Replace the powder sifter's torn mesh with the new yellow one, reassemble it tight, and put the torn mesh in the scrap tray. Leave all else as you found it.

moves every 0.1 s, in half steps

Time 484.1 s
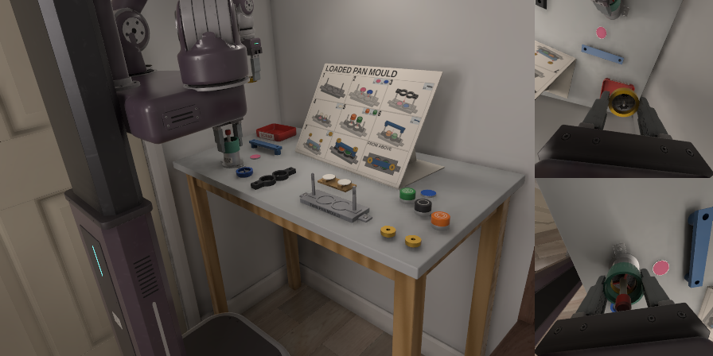C523 R460599543500600500577500564057e463480511 L479557591500600499426500567049e445451554

R501500498500560500500
hold
hold
R500498496498492499500
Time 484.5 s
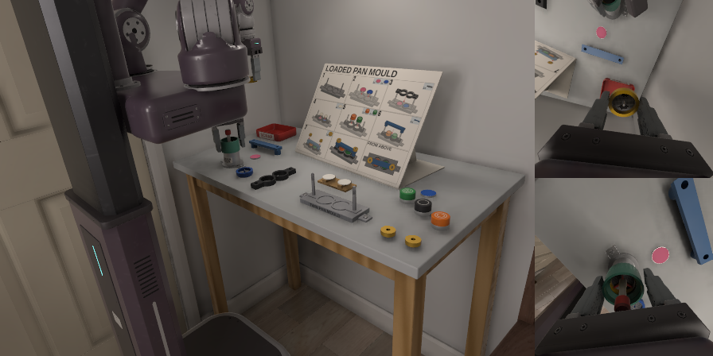C523 R461599543500600500594500533067e463481511 L479557591500600499426500567049e445451554

R500498496500454500500
R499498497500412500500
R499498497500394500500
R499498497499392502500
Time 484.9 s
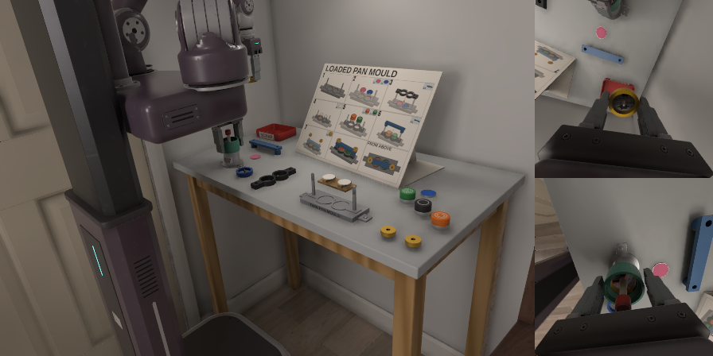C523 R461599543500600500564500577067e463481511 L479557591500600499426500567049e445451554

R499498497499390502500
R501498498502390501500
R501500498502388501500
R499498497500390500500
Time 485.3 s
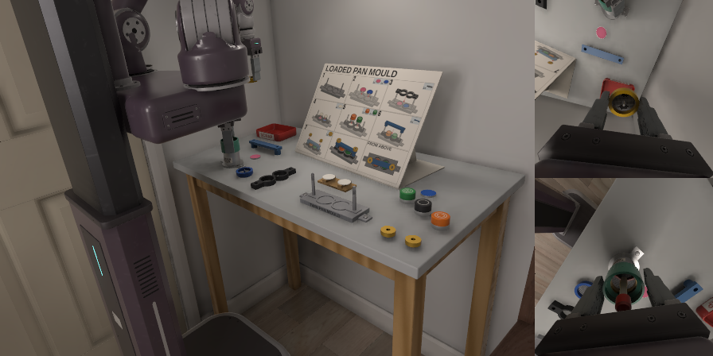C523 R461599543500600500486500599067e463481511 L479557591500600499426500567049e445451554

R499498497500390500500
R499498497499390502500
R502500496499392502500
R501498498500392500500
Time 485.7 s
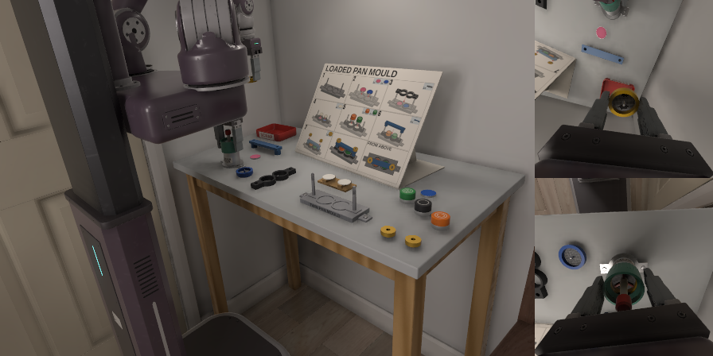C523 R461599543500600500418500557067e464481511 L479557591500600499426500567049e445451554

R501498498500390500500
R499498497500390500500
R499498497500390500500
R499498497502390501500
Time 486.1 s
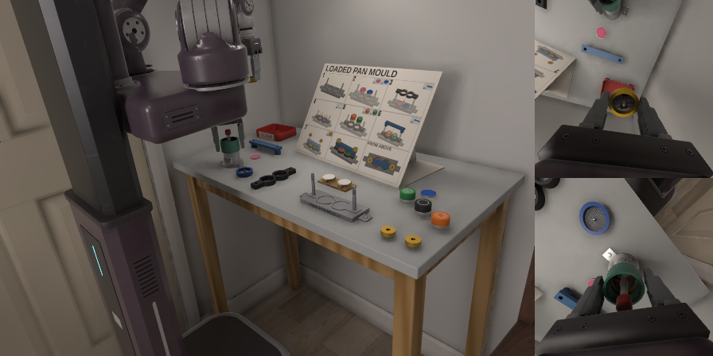C523 R460599543500600500403500477067e463481511 L479557591500600499426500567049e445451554

R501498498502390501500
R501498498500392500500
R499498497500390500500
R499500497500398500479
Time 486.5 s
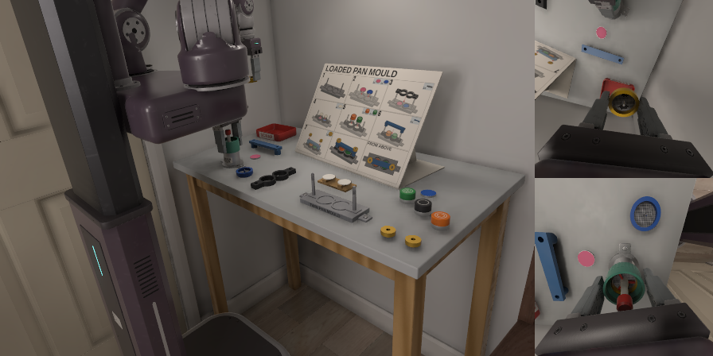C523 R460599543500600500451500413067e463481511 L479557591500600499426500567049e445451554

R502500496500436500500
R501498498500478500500
hold
hold
hold
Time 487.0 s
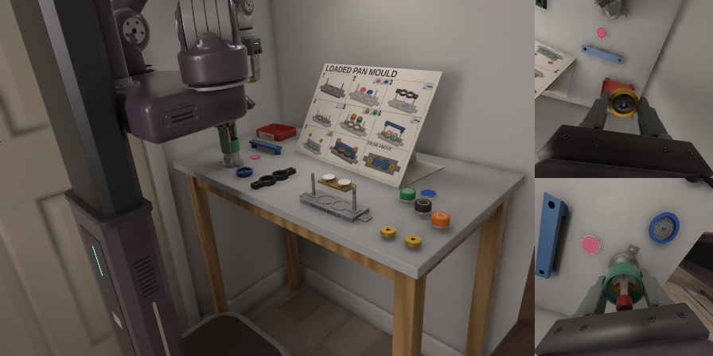C523 R460599543500600500478500403058e463481511 L479557591500600499426500567049e445451554

R501498498500546500500
R501498498500592500500
R501498498500608500500
R501498498500608500500
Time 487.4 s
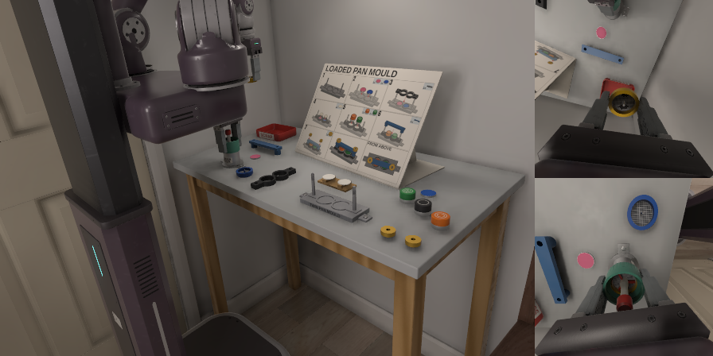C523 R460599543500600500431500428058e463481511 L479557591500600499426500567049e445451554

R500498496501610498500
R500498496501610498500
R500498496498610499500
R500498496499610497500
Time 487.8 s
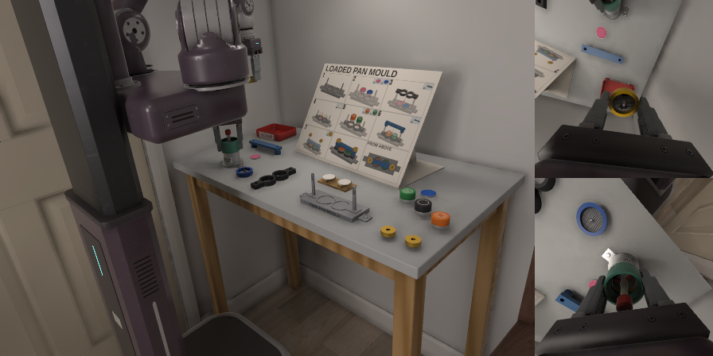C523 R461599543499600500400499503058e464481511 L479557591500600499426500567049e445451554

R500498496499610497500
R500498496498610499500
R500498496498610499500
R500498496498610499500
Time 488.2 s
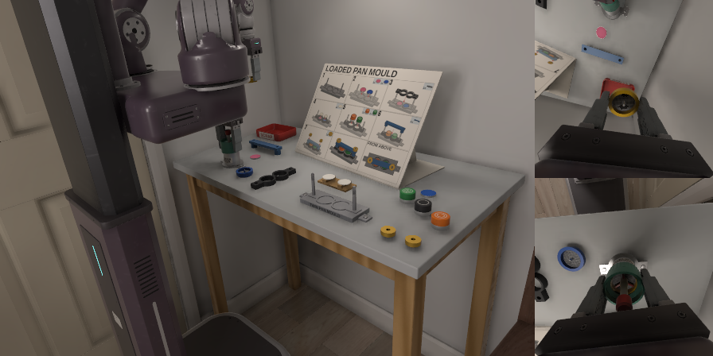C523 R461599543499600501434499575058e464481511 L479557591500600499426500567049e445451554

R500498496498610499500
R499498497498610499500
R499498497498608499500
R499498497498610499500
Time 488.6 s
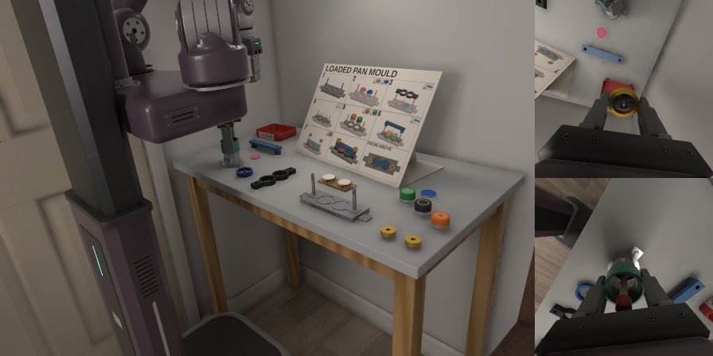C523 R461599543500600501511499599058e463481511 L479557591500600499426500567049e445451554

R499498497497610501500
R499498497497608501500
R499498497497610501500
R499498497497602501510
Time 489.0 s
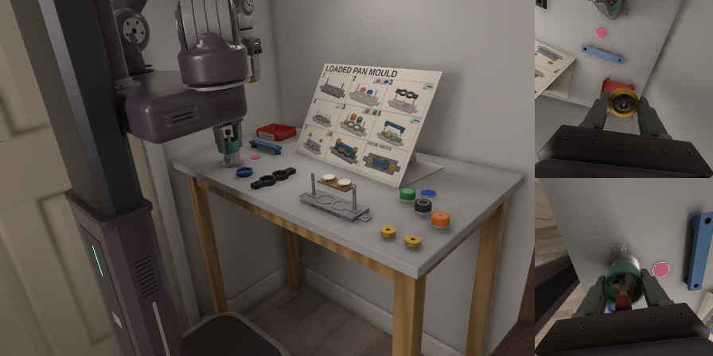C523 R461599543500600501580499560058e463481511 L479557591500600499426500567049e445451554

R499498497497566501500
hold
hold
R500498496500492500500
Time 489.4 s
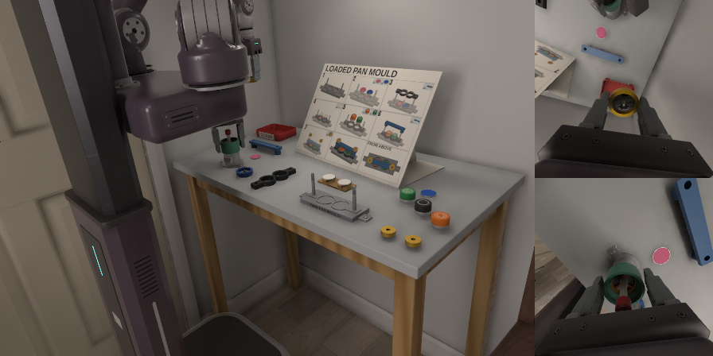C523 R460599543500600500594500534068e463481511 L479557591500600499426500567049e445451554

R500498496500454500500
R499500497499412502500
R501500498499392502500
R501498498500390500500
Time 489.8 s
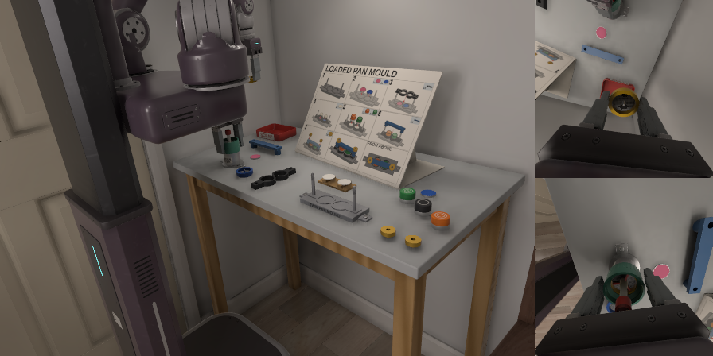C523 R460599543500600500562500578068e463481511 L479557591500600499426500567049e445451554

R499498497502390501500
R499498497502388501500
R502498496500390500500
R501498498500390500500
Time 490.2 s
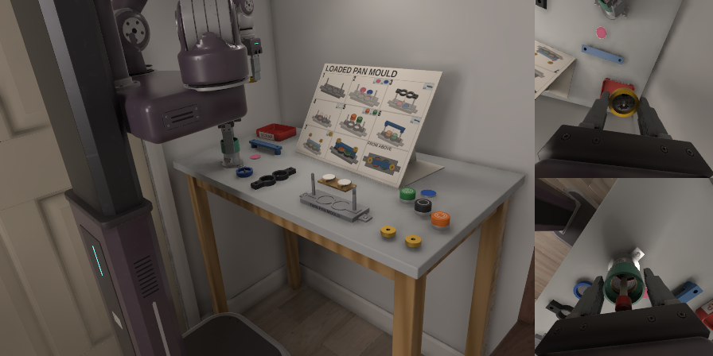C523 R461599543500600500484500599068e463481511 L479557591500600499426500567049e445451554

R499498497499390502500
R499498497499390502500
R501498498500390500500
R501498498500390500500
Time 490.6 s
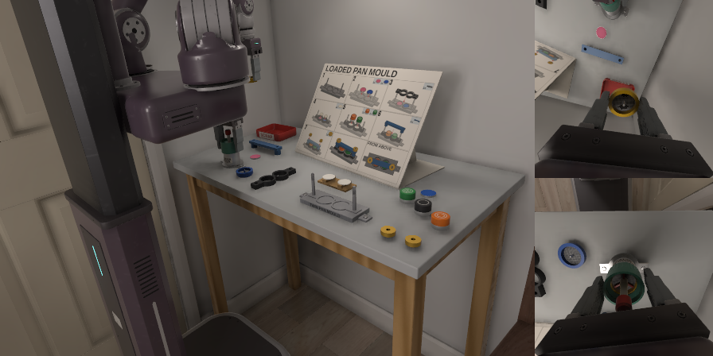C523 R461599543500600500416500554068e463481511 L479557591500600499426500567049e445451554

R499498497500390500500
R499500497500390500500
R499500497500390500500
R501498498502390501500
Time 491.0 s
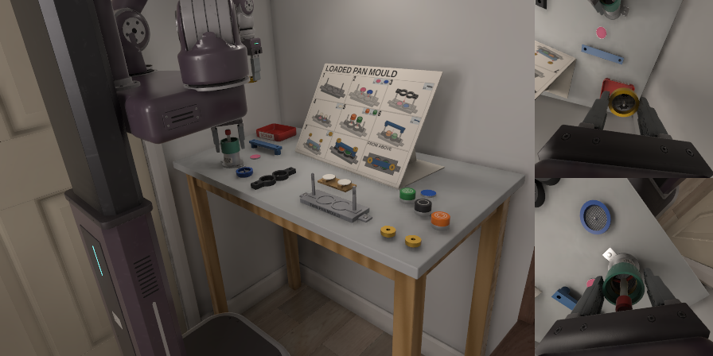C523 R460599543500600500403500475068e463481511 L479557591500600499426500567049e445451554

R501498498501388503500
R500498496500398500500
R500498496500436500500
hold
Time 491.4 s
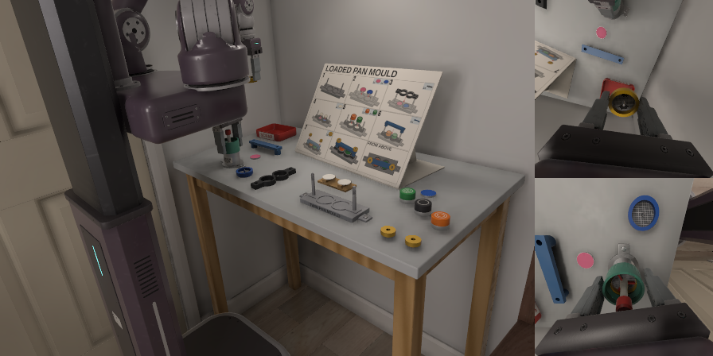C523 R460599543500600500442500419068e463481511 L479557591500600499426500567049e445451554

hold
R501498498500500500479
hold
hold
